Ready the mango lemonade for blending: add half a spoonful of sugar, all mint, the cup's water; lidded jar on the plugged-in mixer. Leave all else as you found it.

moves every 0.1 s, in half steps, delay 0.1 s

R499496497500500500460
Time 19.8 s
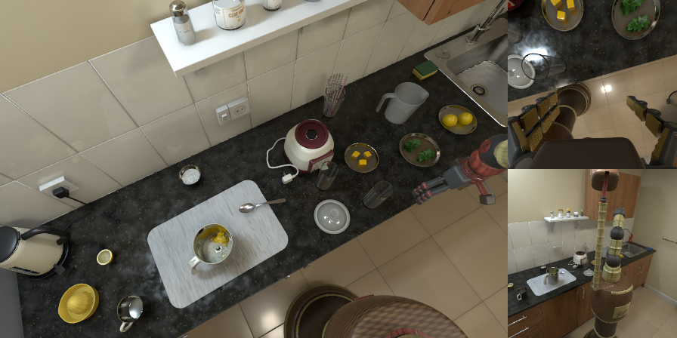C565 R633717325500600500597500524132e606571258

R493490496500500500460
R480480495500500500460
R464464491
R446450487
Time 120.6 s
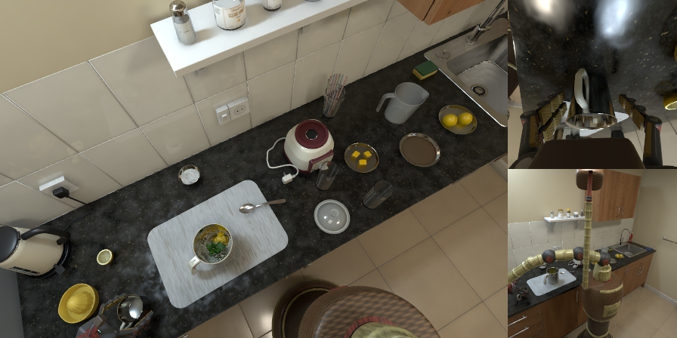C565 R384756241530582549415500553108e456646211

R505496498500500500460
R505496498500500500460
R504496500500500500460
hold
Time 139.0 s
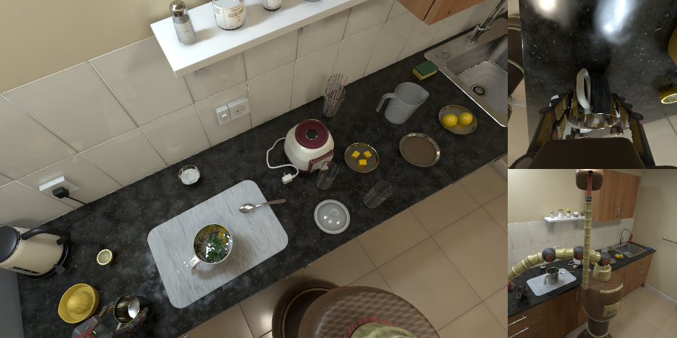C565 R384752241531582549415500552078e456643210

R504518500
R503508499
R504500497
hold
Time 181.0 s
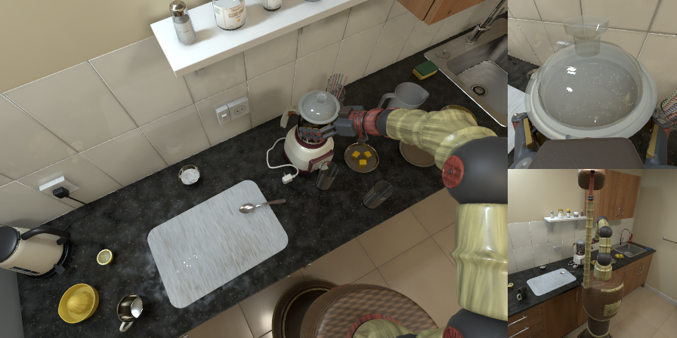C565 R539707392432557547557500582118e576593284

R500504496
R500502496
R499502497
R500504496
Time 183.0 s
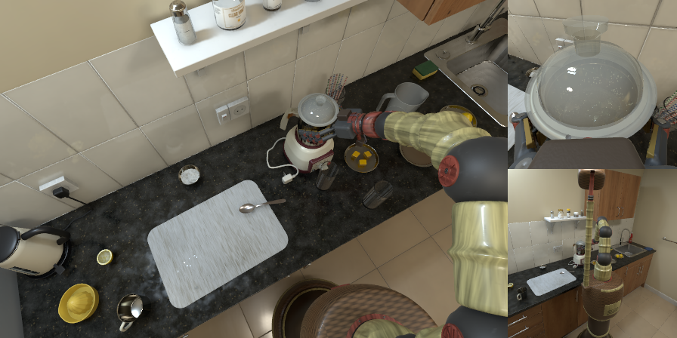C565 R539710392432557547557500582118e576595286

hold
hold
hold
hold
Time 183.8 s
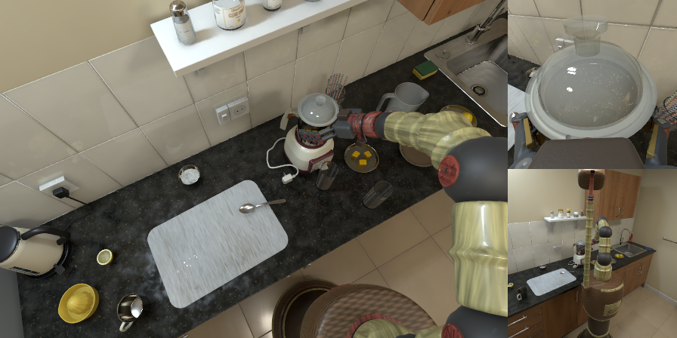C565 R539710392432557547557500582118e576595286

hold
hold
hold
hold
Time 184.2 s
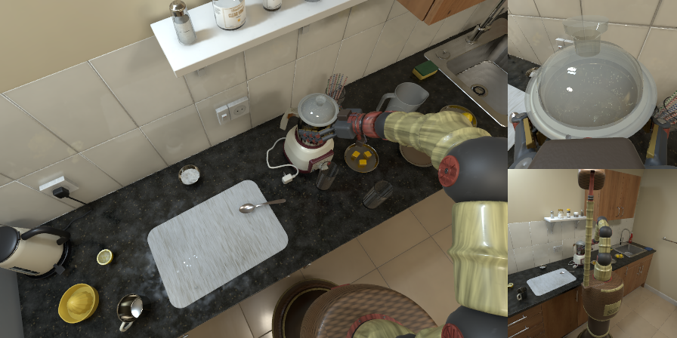C565 R539710392432557547557500582118e576595286

hold
hold
hold
hold
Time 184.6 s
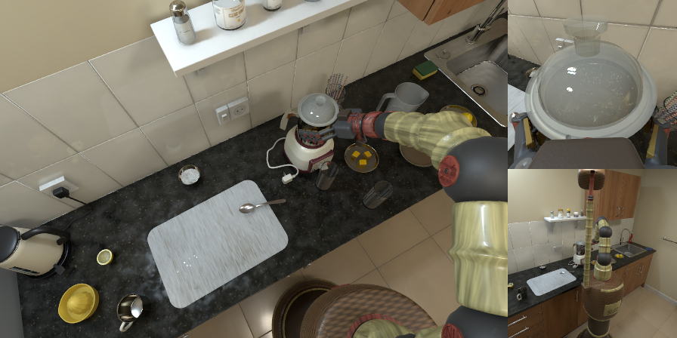C565 R539710392432557547557500582118e576595286

hold
hold
hold
hold
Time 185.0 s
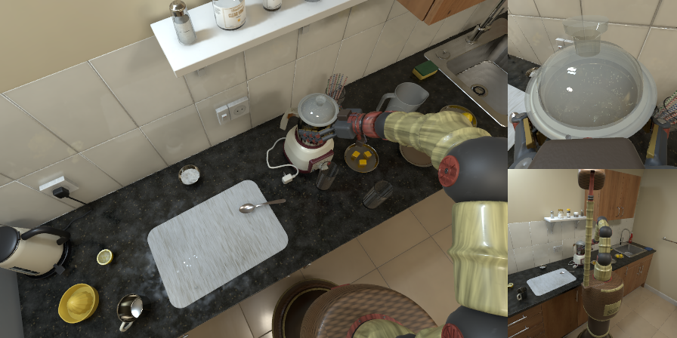C565 R539710392432557547557500582118e576595286

hold
hold
hold
hold
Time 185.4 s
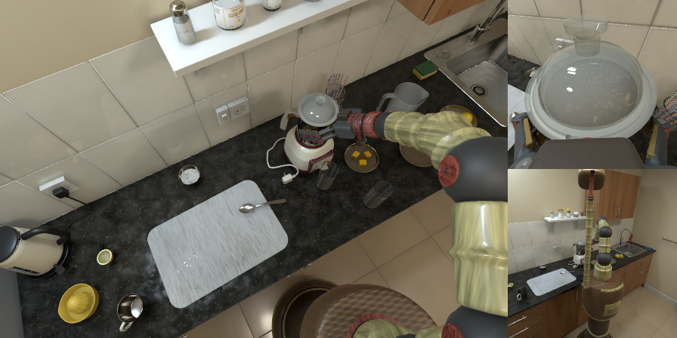C565 R539710392432557547557500582118e576595286

hold
hold
hold
hold
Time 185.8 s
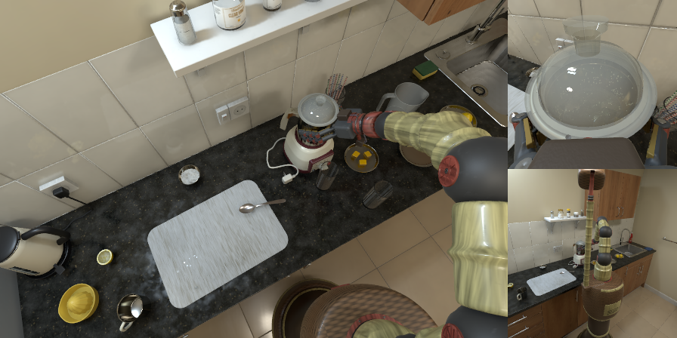C565 R539710392432557547557500582118e576595286

hold
hold
hold
hold
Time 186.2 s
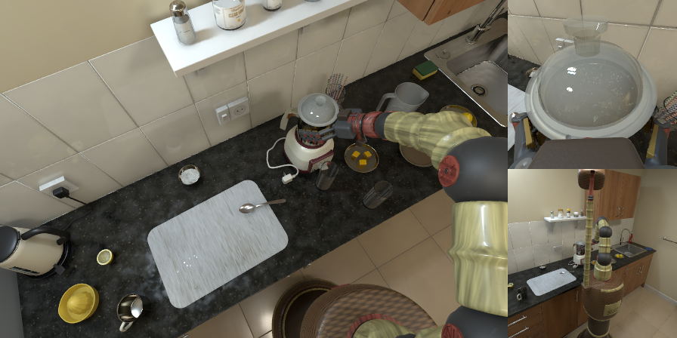C565 R539710392432557547557500582118e576595286

hold
hold
hold
hold
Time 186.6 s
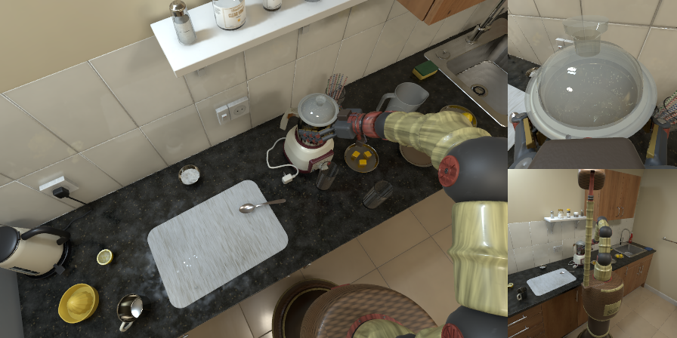C565 R539710392432557547557500582118e576595286

hold
hold
hold
hold
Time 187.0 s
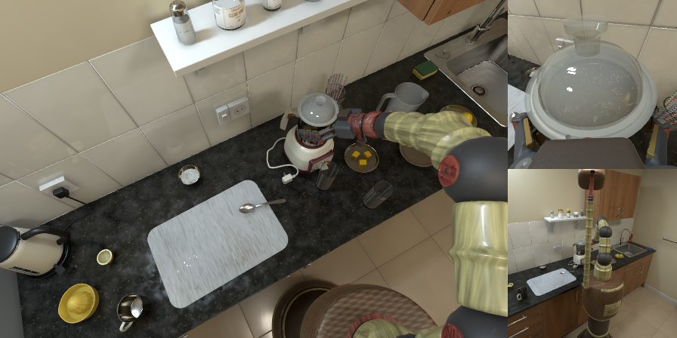C565 R539710392432557547557500582118e576595286

hold
hold
hold
hold
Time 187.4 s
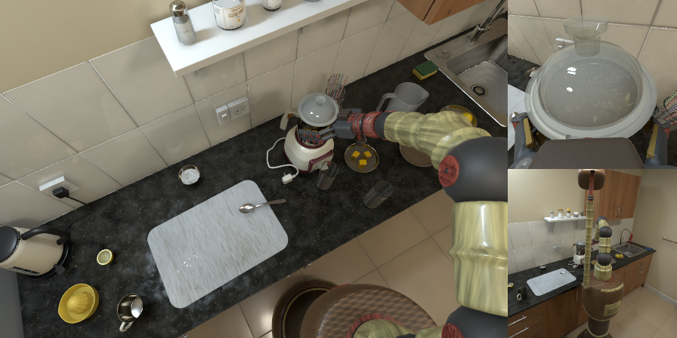C565 R539710392432557547557500582118e576595286

hold
hold
hold
hold
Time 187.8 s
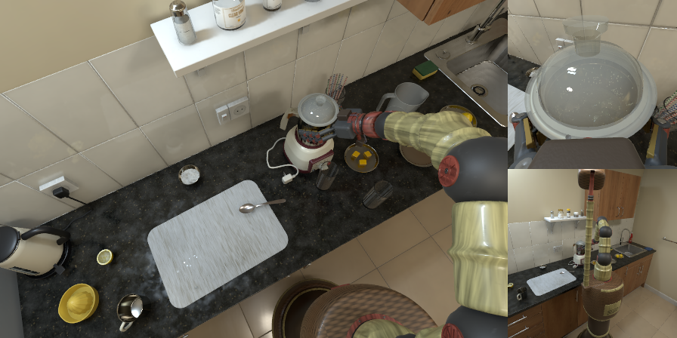C565 R539710392432557547557500582118e576595286

hold
hold
hold
hold
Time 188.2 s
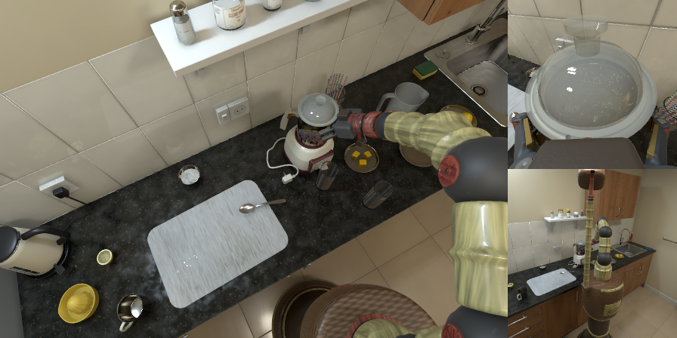C565 R539710392432557547557500582118e576595286

hold
hold
hold
hold
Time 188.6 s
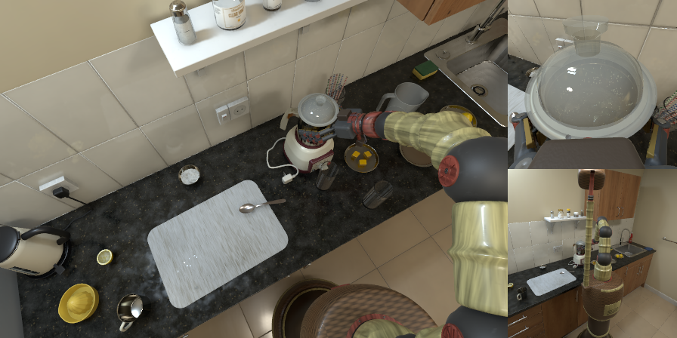C565 R539710392432557547557500582118e576595286

hold
hold
hold
hold
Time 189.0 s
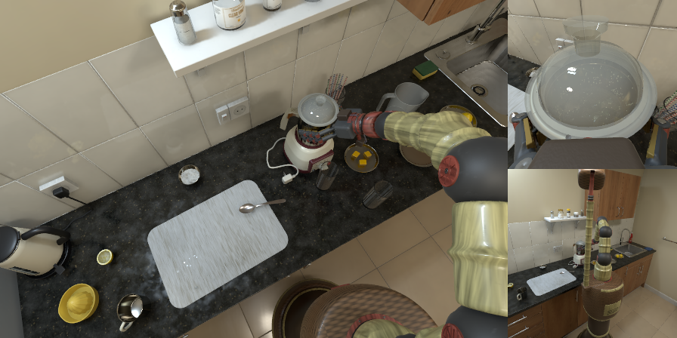C565 R539710392432557547557500582118e576595286

hold
hold
hold
hold
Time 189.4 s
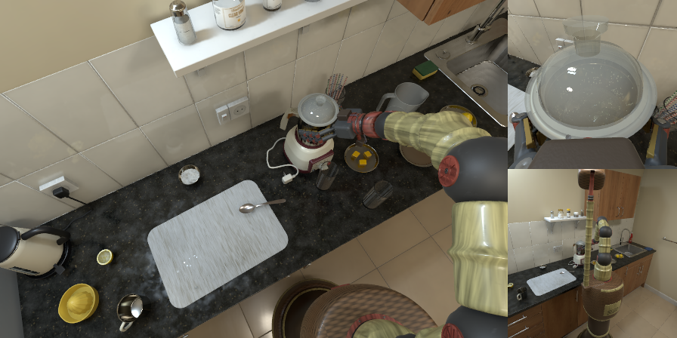C565 R539710392432557547557500582118e576595286

hold
hold
hold
hold
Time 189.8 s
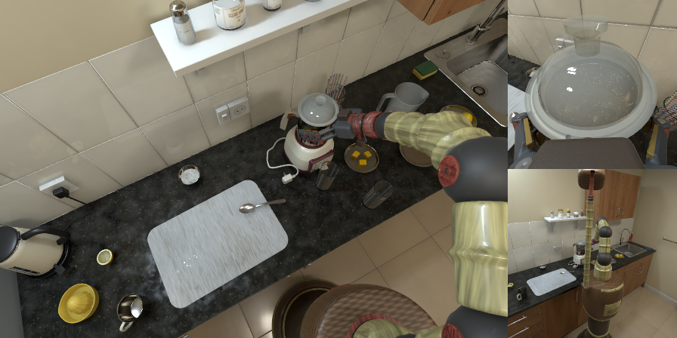C565 R539710392432557547557500582118e576595286

hold
hold
hold
hold
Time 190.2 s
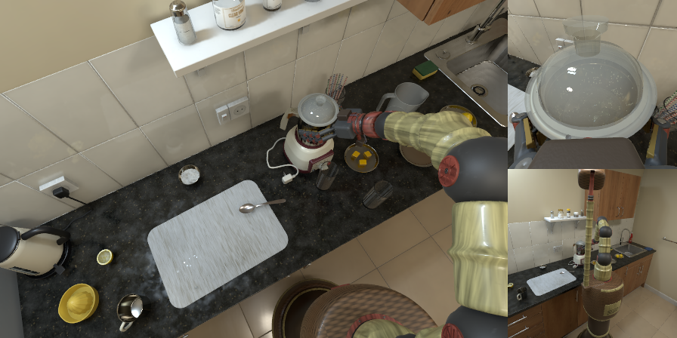C565 R539710392432557547557500582118e576595286

hold
hold
hold
hold
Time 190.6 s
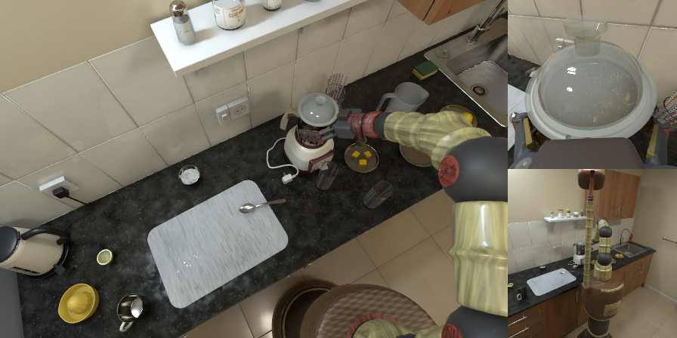C565 R539710392432557547557500582118e576595286

hold
hold
hold
hold
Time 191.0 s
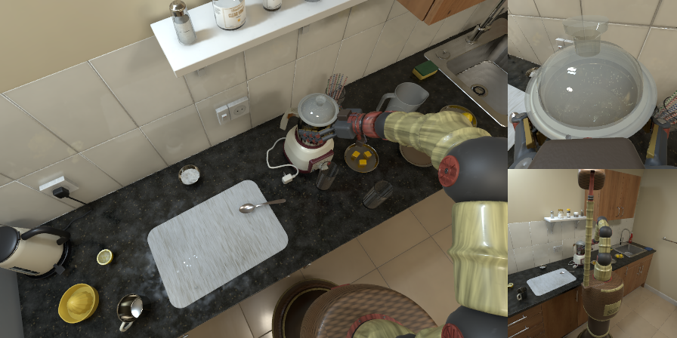C565 R539710392432557547557500582118e576595286

hold
hold
hold
hold
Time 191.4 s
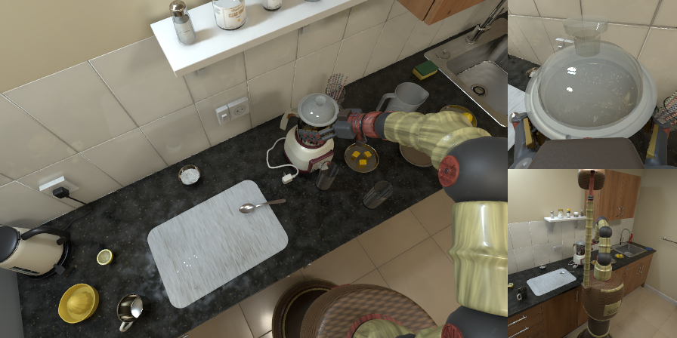C565 R539710392432557547557500582118e576595286

hold
hold
hold
hold
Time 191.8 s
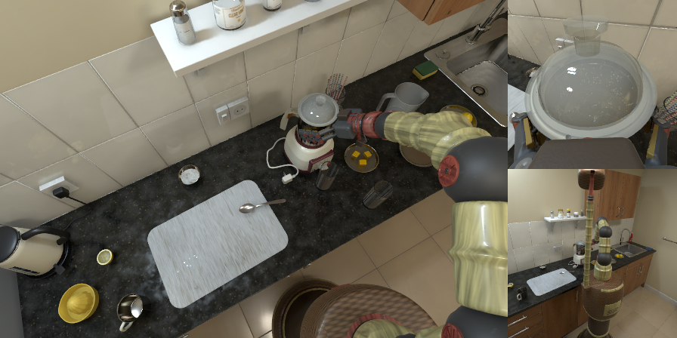C565 R539710392432557547557500582118e576595286

hold
hold
hold
hold
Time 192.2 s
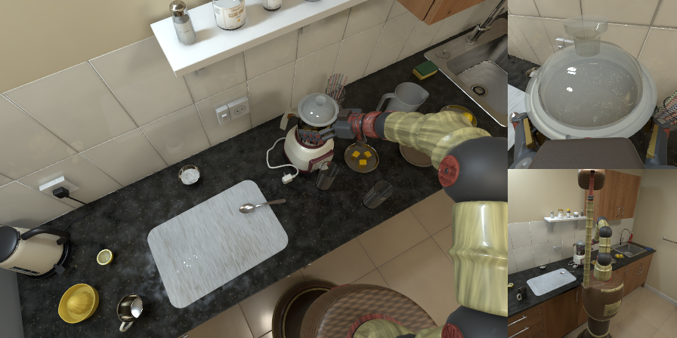C565 R539710392432557547557500582118e576595286

hold
hold
hold
hold
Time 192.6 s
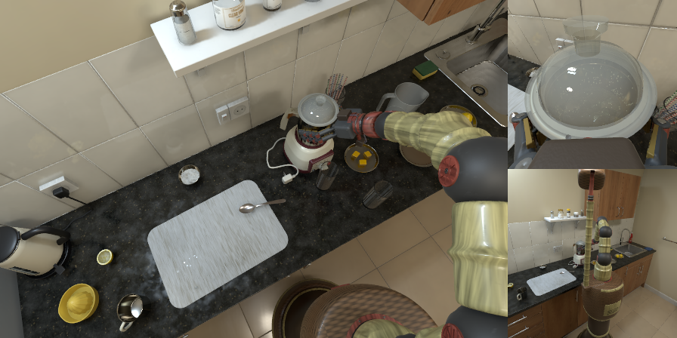C565 R539710392432557547557500582118e576595286

hold
hold
hold
hold
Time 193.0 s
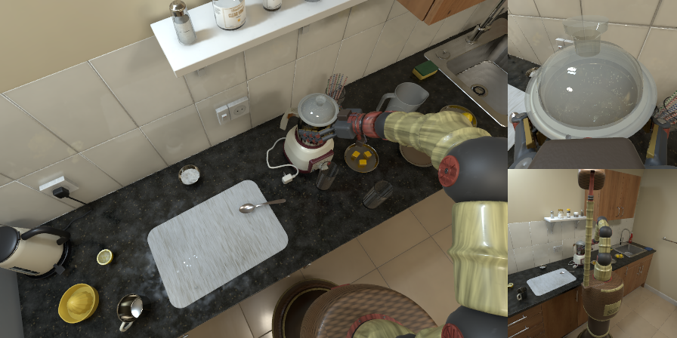C565 R539710392432557547557500582118e576595286

hold
hold
hold
hold
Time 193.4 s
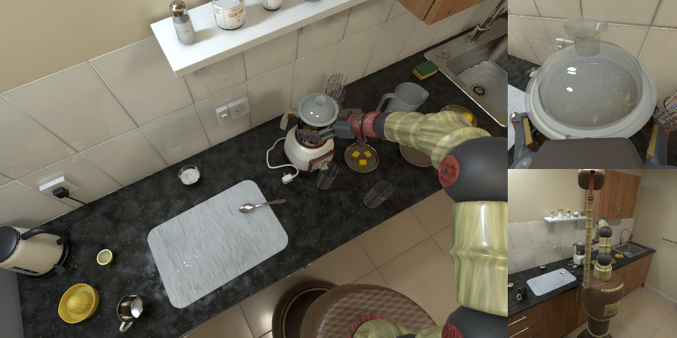C565 R539710392432557547557500582118e576595286

hold
hold
hold
hold
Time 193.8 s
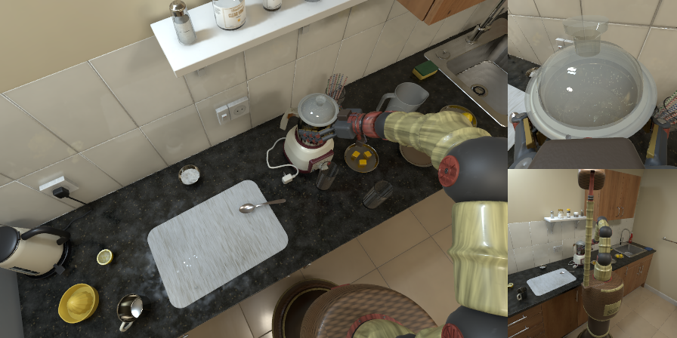C565 R539710392432557547557500582118e576595286

hold
hold
hold
hold
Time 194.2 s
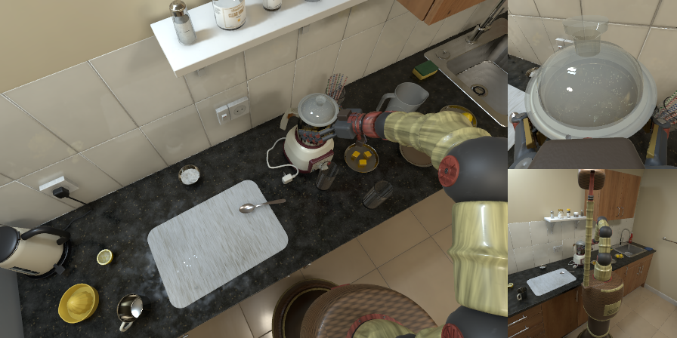C565 R539710392432557547557500582118e576595286

hold
hold
hold
hold
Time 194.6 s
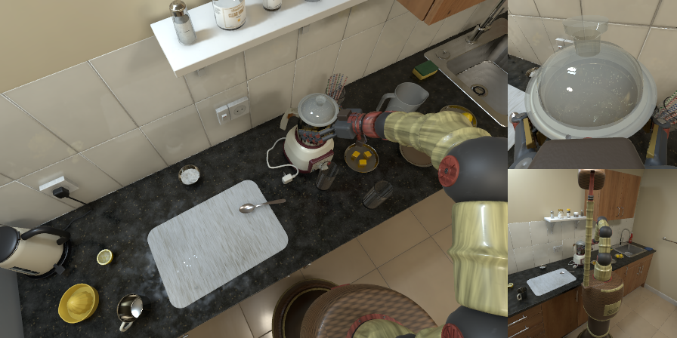C565 R539710392432557547557500582118e576595286

hold
hold
hold
hold
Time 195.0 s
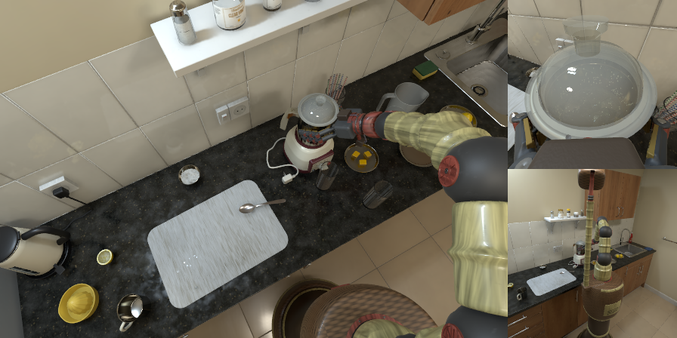C565 R539710392432557547557500582118e576595286

hold
hold
hold
hold
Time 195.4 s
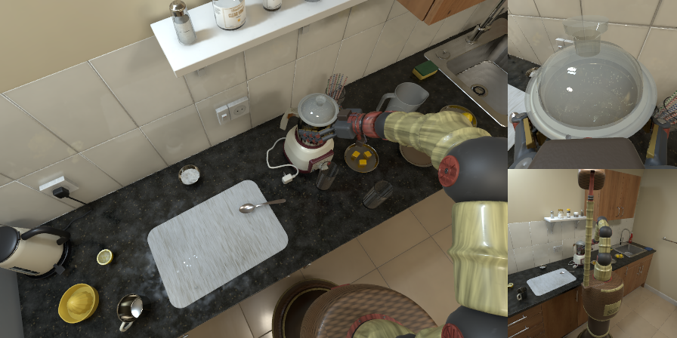C565 R539710392432557547557500582118e576595286

hold
hold
hold
hold
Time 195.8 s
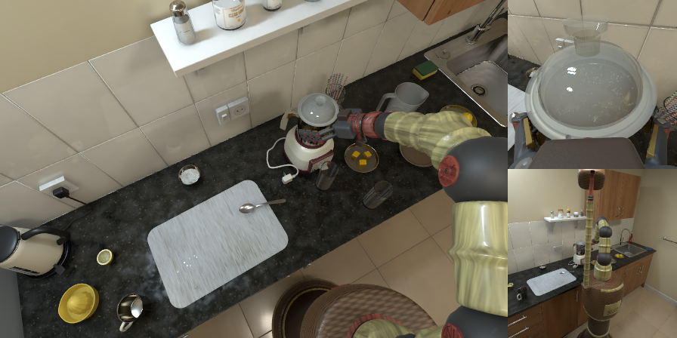C565 R539710392432557547557500582118e576595286

hold
hold
hold
hold
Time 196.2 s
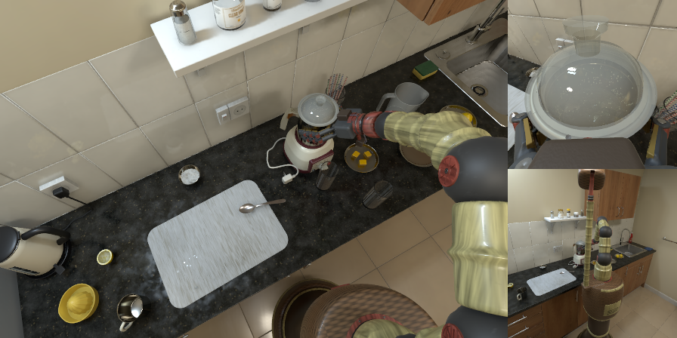C565 R539710392432557547557500582118e576595286

hold
hold
R501496498500500500513
hold
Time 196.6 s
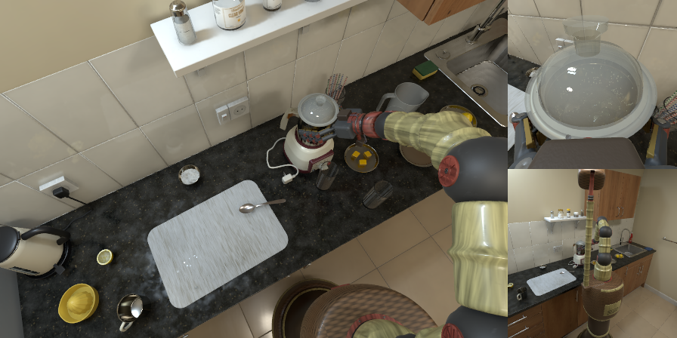C565 R539710392432557547557500582118e576595286

hold
hold
hold
hold
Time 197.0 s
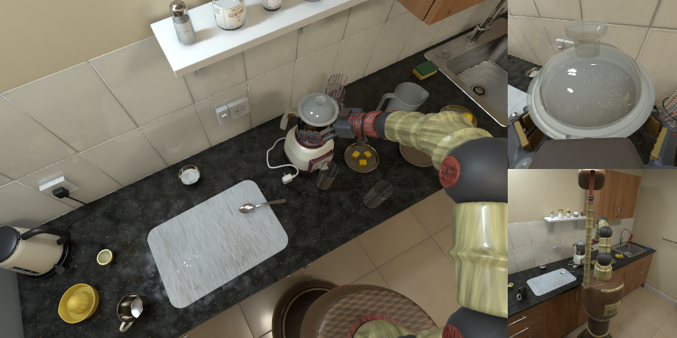C565 R539710392432557547557500582131e576595286

hold
hold
hold
hold
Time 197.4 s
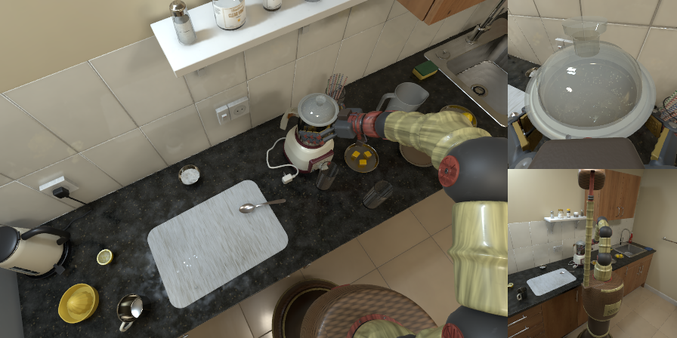C565 R539710392432557546557500582132e576595286

hold
hold
R500498496
R510496489
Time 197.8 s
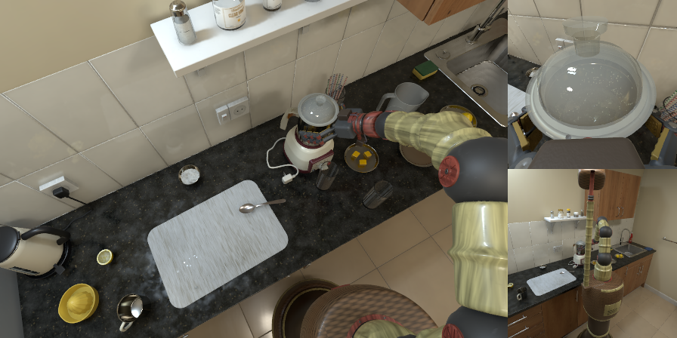C565 R539710392432557546557500582131e576595286

R523492480
R543488468
R559486453
R571482442500502500500
